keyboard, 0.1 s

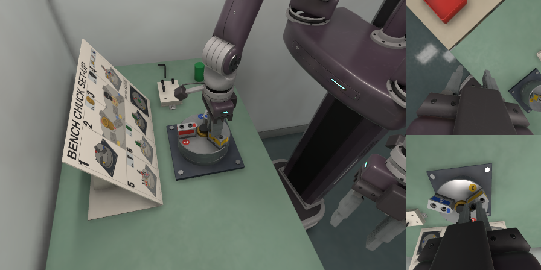R 49 495 431, 0 100 0, 30 -1 -95, 17. L 267 395 132, -22 94 -27, -78 -1 63, 48. Base. Camera 624, 3 77 63, 100 -4 0

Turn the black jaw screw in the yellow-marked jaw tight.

R> e4
